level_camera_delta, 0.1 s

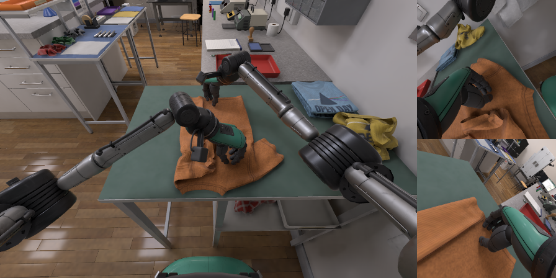R 11 407 553, -1 100 3, -49 -3 87, 24, tips 15 28 124, 21 66 125, 4 66 125, -13 67 122, -28 69 109. L 63 409 272, 4 100 0, -99 4 -15, 4, tips 15 -37 125, 21 -56 125, 4 -56 126, -13 -56 122, -27 -58 110. Base. Head 0 44. Camera 1327, 0 76 65, 100 0 0

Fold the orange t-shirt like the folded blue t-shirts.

R500504501500500500501t500499500i500501500m500500500r500500500l500500500 Lt500500499i500500500m500500500r500500500l500500500 B500500500
